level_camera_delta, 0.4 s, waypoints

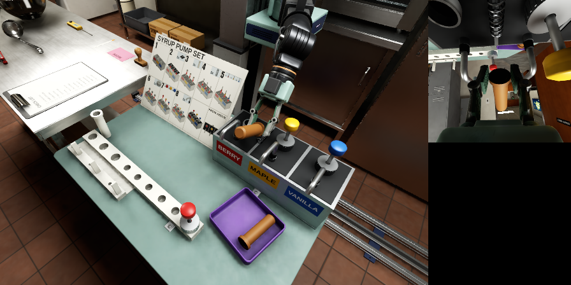R 131 430 439, -35 76 -55, 80 -7 -60, 37. Base. Camera 634, 1 75 66, 100 -2 0

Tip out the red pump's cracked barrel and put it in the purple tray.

R467474464533450515489
